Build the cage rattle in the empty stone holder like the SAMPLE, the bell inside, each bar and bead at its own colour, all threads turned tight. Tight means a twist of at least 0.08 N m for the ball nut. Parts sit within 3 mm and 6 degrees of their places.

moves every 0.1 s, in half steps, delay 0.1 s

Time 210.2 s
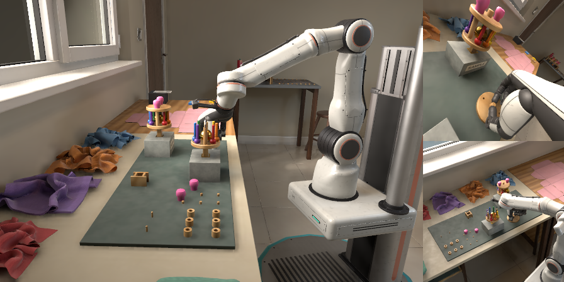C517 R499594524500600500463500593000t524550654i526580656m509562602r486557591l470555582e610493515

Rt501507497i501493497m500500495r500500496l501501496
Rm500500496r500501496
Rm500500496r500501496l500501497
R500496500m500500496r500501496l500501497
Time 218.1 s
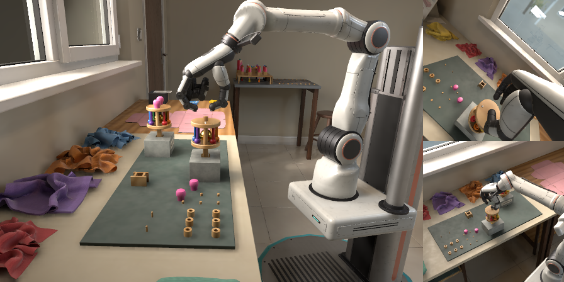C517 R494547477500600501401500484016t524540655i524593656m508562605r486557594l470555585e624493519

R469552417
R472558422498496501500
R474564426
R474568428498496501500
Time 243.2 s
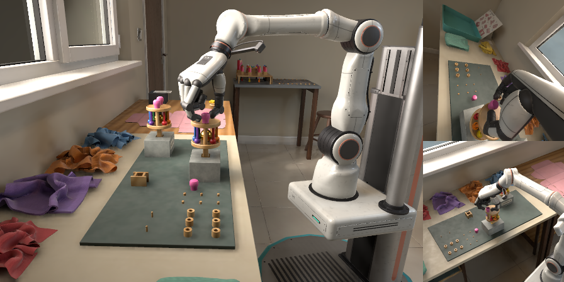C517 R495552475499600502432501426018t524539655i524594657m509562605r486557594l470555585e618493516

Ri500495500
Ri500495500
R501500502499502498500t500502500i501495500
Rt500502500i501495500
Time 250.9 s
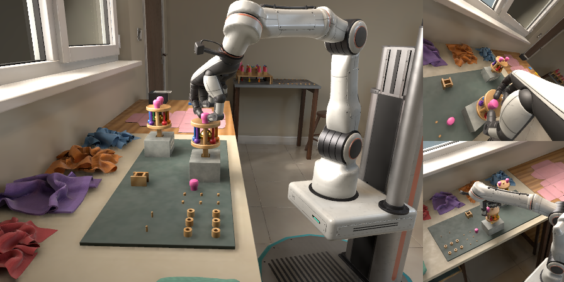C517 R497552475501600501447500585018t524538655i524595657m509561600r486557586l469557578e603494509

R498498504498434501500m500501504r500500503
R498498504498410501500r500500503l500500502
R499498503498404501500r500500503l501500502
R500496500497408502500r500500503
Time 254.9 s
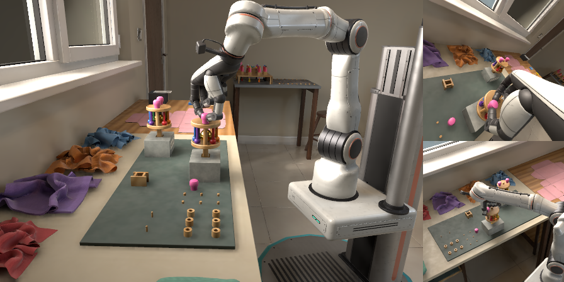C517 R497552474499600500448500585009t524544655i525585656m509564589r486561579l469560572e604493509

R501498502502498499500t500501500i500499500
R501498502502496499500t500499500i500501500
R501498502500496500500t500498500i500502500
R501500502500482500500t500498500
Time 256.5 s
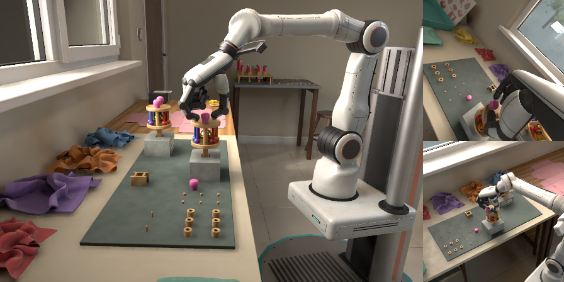C517 R496552475500600502410501456019t524538655i524594657m509562605r486557594l470556584e623493519

R500498500497440499500
R500498500497440499500
R499498498497452499500t501505500i501495500
R498500501497476499500
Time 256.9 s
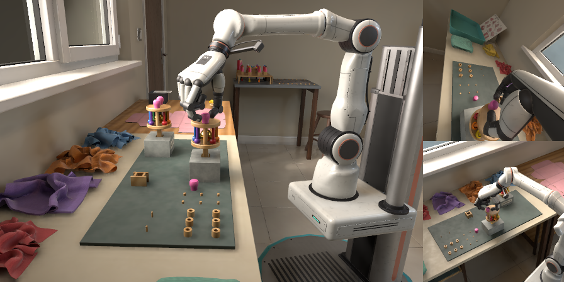C517 R495552474499600502437501422018t524538655i524594657m509562605r486557594l469556584e616493516

Ri500494500
R501498502499502498500t500502500i500495500
R500498500500504500500t500502500i500494500
R502500499500504500500t500499500i501494500
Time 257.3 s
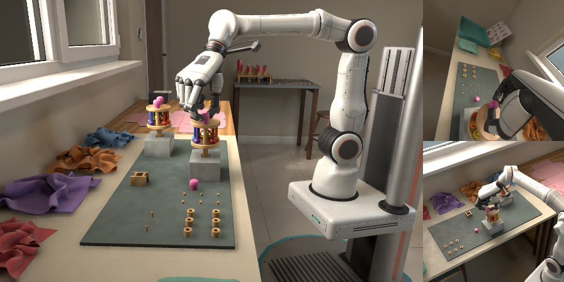C517 R495552474499600501441500419010t525543655i525587657m509562605r486557594l469556584e613493516

R503500501500512500500t500500499i500498499
R502500503500532500500t500503498i500498498m500500496r500500497l501500498
R502498503500548500500t501506497i501497497m500499495r500500496l501501496
R504498502500556500500t501505498m500500495r500500496
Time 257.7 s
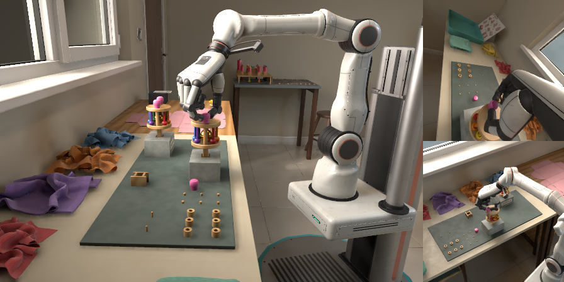C517 R495553475500600501429501430009t524543654i525585657m509562603r486557592l470556583e616493516

R504498502501558502500t501506498i501495498m500500495r500500496l501501496
R503498501501556502500t501506499m500500496r499500496l501501497
R503498501501556502500m500500496r499500496l501501497
R501498502503558501500m500500496r500501496l500501497
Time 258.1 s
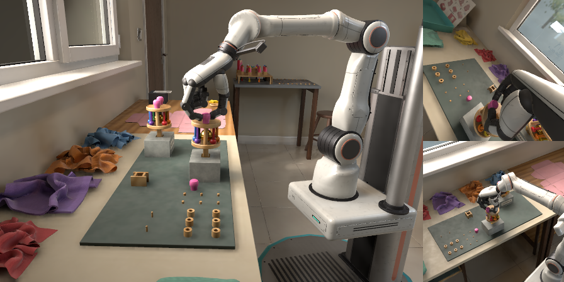C517 R496553475500600500406501465008t525544654i526585656m509562597r486557587l470557578e624493519

R501498502503560501500m500500496r500501496l500501497
R502498499501560502500m500500496r500501496l500501497
R503498501501564502500
R503498501503570501500m500501497r500501497l500501498
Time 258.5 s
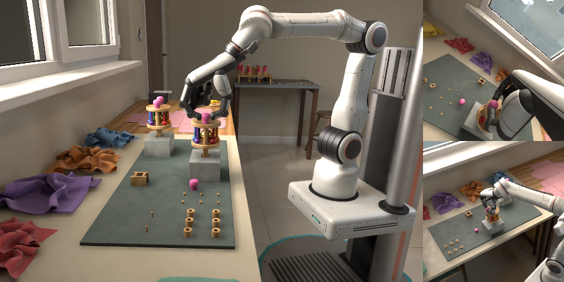C517 R496552475500600500400500509008t525544655i526585657m509562592r486558582l469559574e624494521

R502498499502572499500
R502498499502572499500m500502499r499502499
R502498499503572498500
R502498499503570498500r499502499
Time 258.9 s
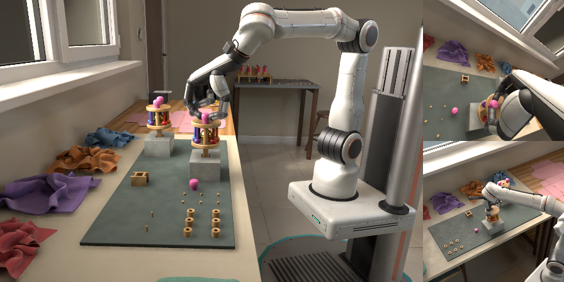C517 R496552475499600500419500559009t525544655i525585657m509564589r486560580l469560572e615493517

R502498499503558498500
R502498499501542497500t501504498i501496498
Rt500501499i500498499r500499500
Rt500499500i500501500
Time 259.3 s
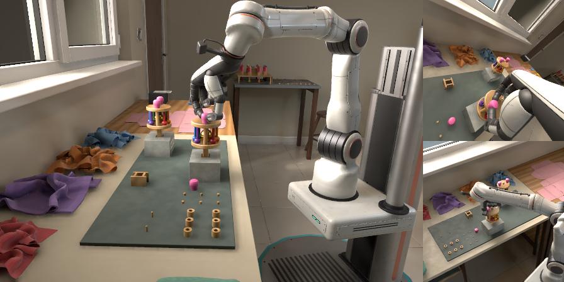C517 R497552474499600500447500585009t525544655i526585657m509564589r485561580l469560572e604493509

R501498502t500499500
Rt500498500i500502500
Rt500498500i500502500
Rt500495500i499507500m500499502r500500502l500499502
Rt500496500m500499508r500499502l500500504
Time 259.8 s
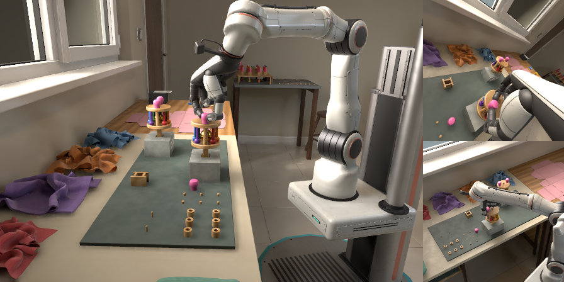C517 R497552474500600500447500585014t524541655i525589657m509564589r486560580l469560572e603493509

Rt500498500m500497510r500498508l500499505
Rm500499510r500499506l501497508
Rt500501500m500500507r500499504l502496505
R499498503500482500500i500500499m499501505r500500503l501498504
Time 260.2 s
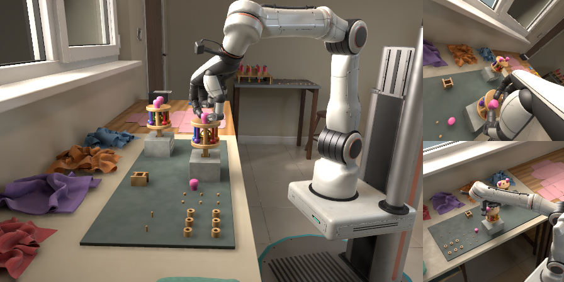C517 R497552474500600500447500585018t524538655i524594657m509561601r486558588l469557580e603493509

R498500504500444500500r500500503l501500503
R499498506500416500500r500500503
R501496504498406501500r500500503
R501496502498408504500r500500503l500500501
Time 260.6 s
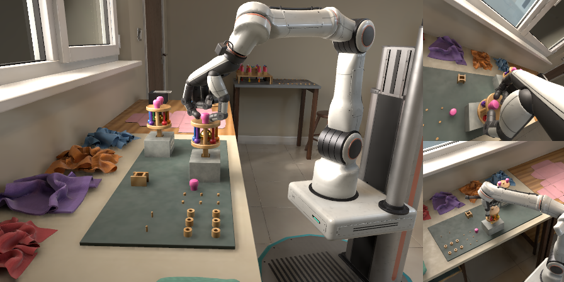C517 R496552475502600502415501553018t524539655i524594656m508562605r486557591l470556584e611493515

R501498502498420504500
R499498503498432504500
R498498501497436502500
R498496501497440502500
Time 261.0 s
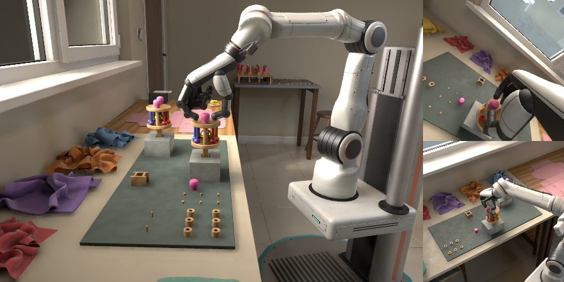C517 R496553475501600502400501498018t524539655i524594656m508562605r486558594l470556585e623493520

R498498501497442502500
R499498503497444502500
R498498501498444501500
R498498501497442499500
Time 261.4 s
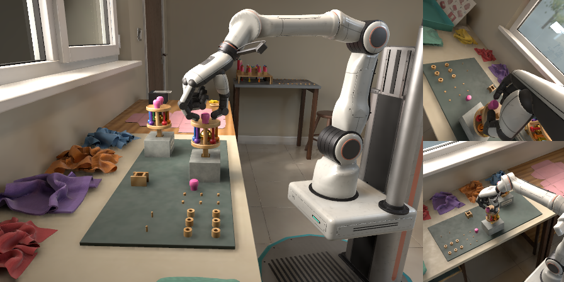C517 R495552475500600502410501456018t524539655i524594656m508562605r486558594l470556585e624493519

R497498499497440499500
R499498498497440499500
R500498500497452499500t500505500i500495500
hold
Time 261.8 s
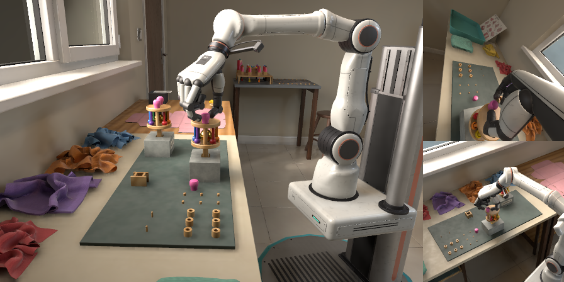C517 R495552475499600502437501422018t524539655i524594656m508562605r486558594l470556585e616493516

Ri500495500
Rt500502500i500495500
R501500502500504500500t500502500i501495500
R500500500500504500500t500502500i501495500
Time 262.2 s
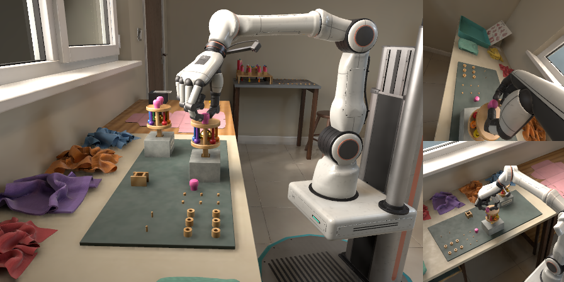C517 R495552475499600501441500419010t524544655i525588657m508562605r486558594l470556585e613493516

R501498502500512500500t500499499i500499499
R501500502500532500500t500502498i500497498m500500498r500500497l501500497
R504500502500548500500t500504498i500496498m501500495r500500496
R503498501500556500500r500500496l501501496
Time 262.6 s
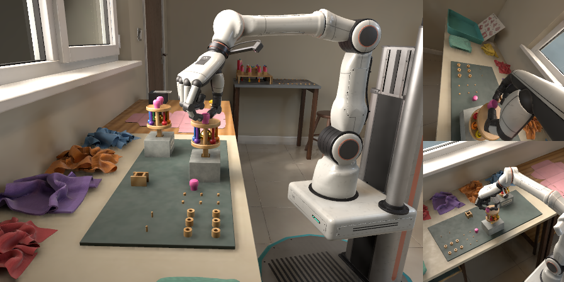C517 R495553475500600501428501430009t524544654i525586656m509562603r486557592l470556583e616493516

R504498502501558502500t501505499i501495499m500500495r500500496l501501496
R503498501501556502500m500500496r500500496
R503498501501556502500t502505499m500500496r500501496l500501497
R503500501501558502500m500500496r500501496l500501497
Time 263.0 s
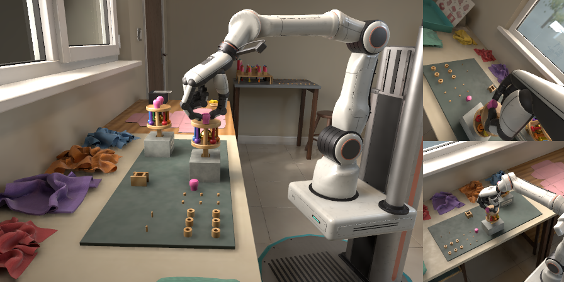C517 R495552475500600500406500466008t524544654i526586657m509562597r486557587l470557578e624493519

R503498501503560501500m500500496r500501496l500501497
R503498501503560501500m500500496r500501496l500501497
R500500500503564501500m500501496l500501497
R503498501503568501500r499501497
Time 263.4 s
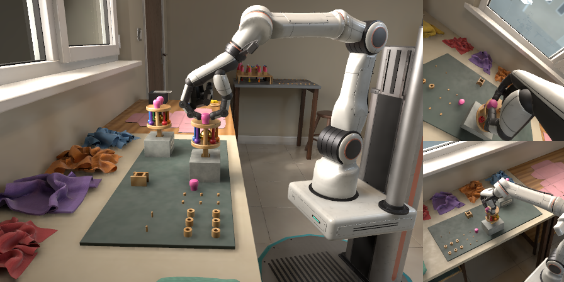C517 R496552475500600500401500510008t524544655i525586657m509562592r486559582l469559574e624494521

R502498499502572499500
R502498499502572499500m500501499r499502499
R502498499503572498500
R502498499503570498500
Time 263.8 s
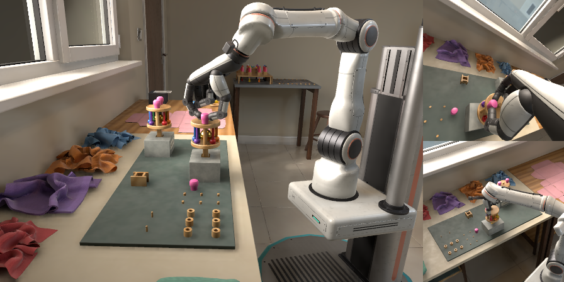C517 R496552475499600500419499559009t524545655i525586657m509564589r485560580l469559573e615493517

R501500497502558499500
R502500499501542497500
R501498502502524496500
Rt501504498i501496498
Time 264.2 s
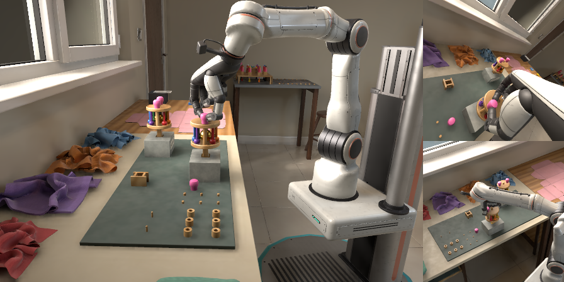C517 R497552475499600500447499585009t525545655i525586657m509564589r485560580l469559573e604493510

R500498500502500499500t500501499i500499499
R501498502500496500500t500499500i500501500
R501498502500496500500t500499500i500501500
R501500502499490498500t500498500i500502500
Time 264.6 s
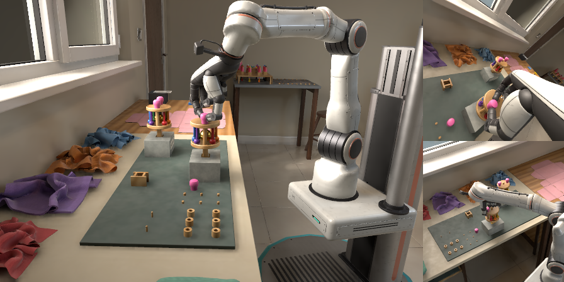C517 R497552475500600501447499585011t524543655i525587657m509564589r485560580l469559573e602494508

R499500503499458498500t500497500i499502500
R499498503500424500500t500495500i499507500m500499503r500499502l500499502
R501496504498408501500m500499508r500498506l501498505
R499498503497404502500t500498500m500497510r500499505l500498504
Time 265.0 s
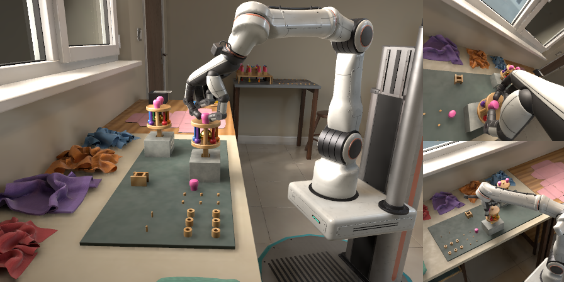C517 R496552475502600502419500559017t524539655i524592657m509563591r486560581l469558574e609493514

R499498503497412502500m500499510r500498509l502497505
R500496500497426502500m500500507l502497504
R500496500495436503500t500501500i500500499m500501505r500499506l501498504
R499498503495440503500r500500503
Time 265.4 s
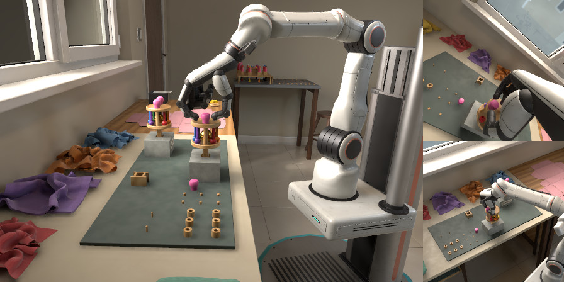C517 R496552475502600502400502501019t524538655i524595657m509562603r486557591l470554581e622493520

R499498503498442504500l500501502
R498498501498442501500
R498498501498442501500l501501502
R497498499496442501500
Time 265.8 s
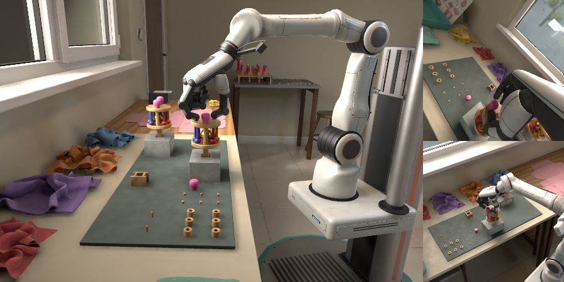C517 R495552475500600502409501459018t524539655i524595656m509562605r486557593l470555583e624493519

R499498498496440501500
R500498500497442499500
R498498501497446499500t500503500i500497500
R500500500497468499500t500505500i500496500
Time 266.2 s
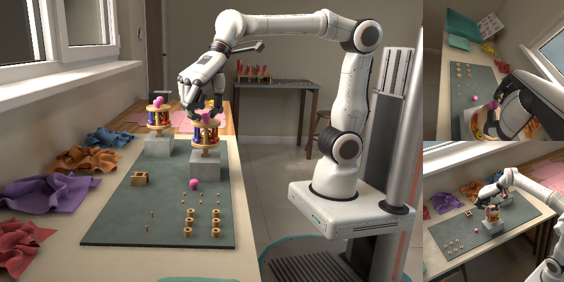C517 R495552475499600502435500424018t524539655i524595656m509562605r486557594l470555584e617493516

R500500500499490498500i500496500
R500498500499502498500i500495500
R500500500499504498500
R503500501500504500500t500502500i501495500
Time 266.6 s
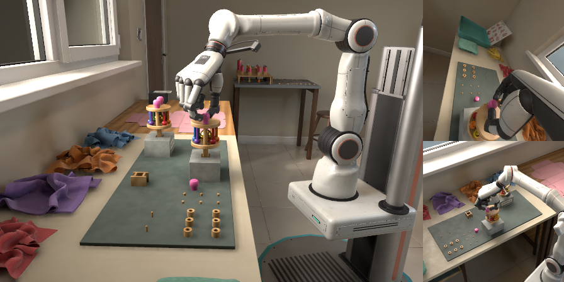C517 R495552474499600501441500419010t524544655i525589656m509562605r486557594l470555585e613493516

R503498501500508500500t500502500i501495500
R501498502500526500500t500499500i500499500
R502500503500544500500t500501498i500498498m500500498r500500498l500501498
R504500502500554500500t501504498i500497498m500499495r500500496l501500496
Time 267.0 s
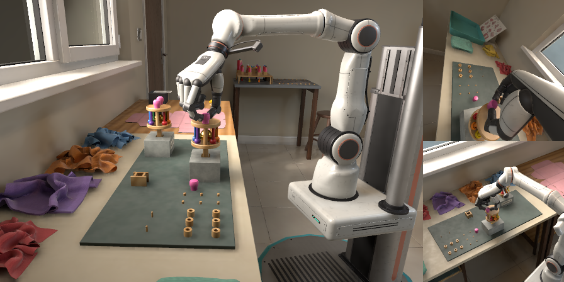C517 R495552475500600501430500428010t524543655i525586657m509562605r486557593l470555584e616493516

R504498502501558502500r500500496l501501496
R503498501501556502500t501506499i501495499m500500495r500500496l501501496
R503498501501558502500m500500495r500500496l501501496
R501498502501558502500m500500496r500501496
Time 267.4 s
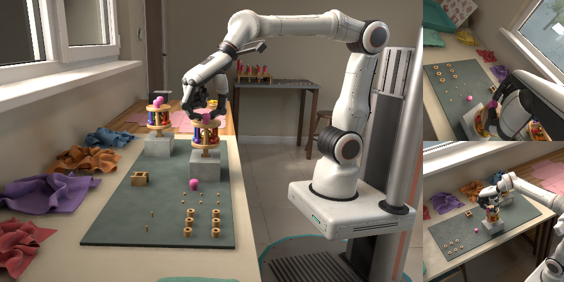C517 R496552475500600500407500463008t524545654i525586656m509562598r486557588l470557579e624493518

R503498501503560501500t501505498m500500496r500501496l500501497
R503500501503562501500m500500496r500501496l500501497
R501500502503564501500m500500496r500501496l500501497
R501498502503568501500m500501497l500501497
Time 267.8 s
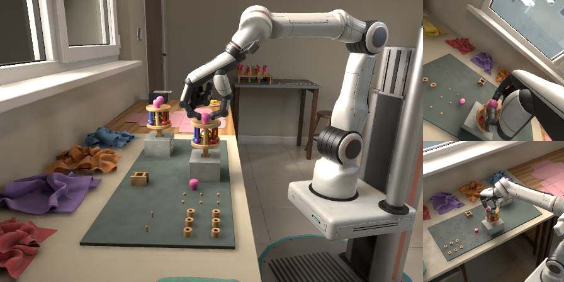C517 R496552475500600500400500507008t524545655i525586657m509562593r486558583l470558575e624494521

R502498499502572499500m500502498r499502498
R502498499502574499500
R502498499503572498500
R502498499503572498500m500501499r500502499l500501500
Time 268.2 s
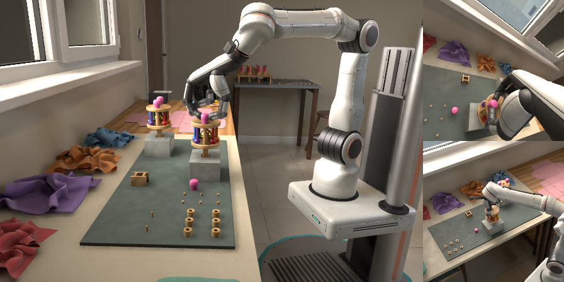C517 R496552475499600500418500557009t524545655i525586657m509563590r486560580l469559572e615493517

R502500499502560499500
R501500497502544499500t501504498
R502498499501524497500t500502499i500498499r500499500
Rt500499500i500501500m500499501l500499500
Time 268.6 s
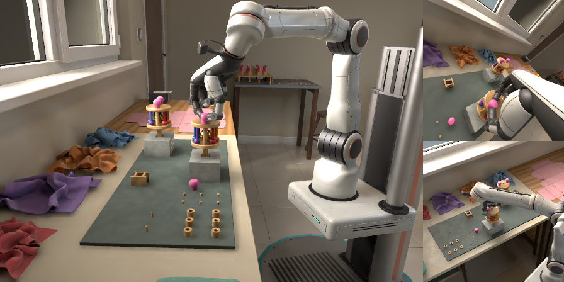C517 R496552474499600501446499584009t524545655i525586657m509564589r486561580l469560572e604493510

R501498502t500499500
Rt500498500i500502500
Rt500498500i500502500
Rt500496500i499505500r500500501l501500501
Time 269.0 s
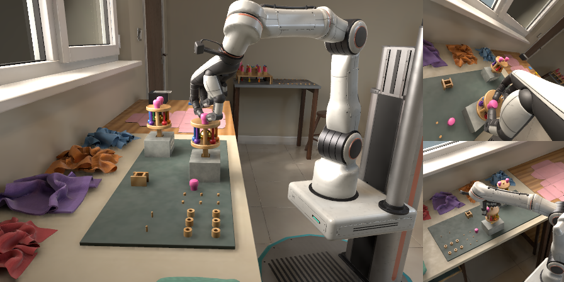C517 R497552474500600501447500585012t524543655i525588657m509563590r486560580l468559572e603494509

Rt500496500i499506500m500499507r500497504l501499502
Rm500499508r500498508l501498507
Rt500499500m500500509l501498505
Rm499500508r500500504
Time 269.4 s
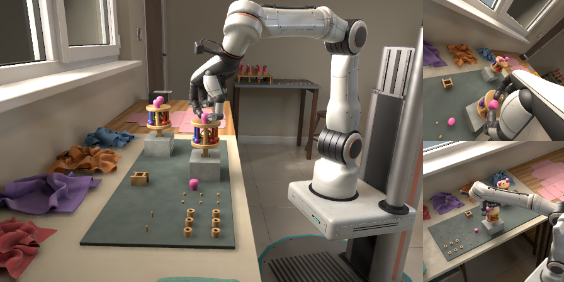C517 R497552474500600501447500585018t524538655i524594657m509562597r486558586l469557577e603494509

Rm499500506r500500503l501498504
Rr500500503l501498504
R499500503500478500500m500500502r500500503
R501500504500440500500r500500503l500500502
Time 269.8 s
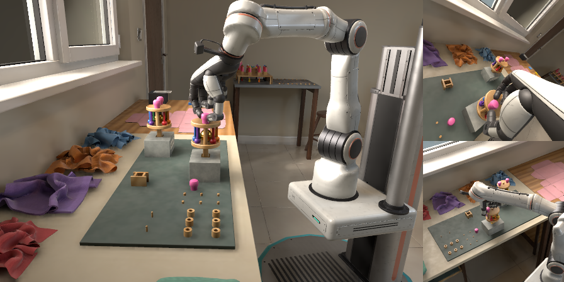C517 R496552474500600501446500584019t524538655i524595657m508562604r486558591l470554582e603494509

R502498506500414500500l500501502
R501496504498404501500
R499496503497408502500r500500501
R501496502498420504500
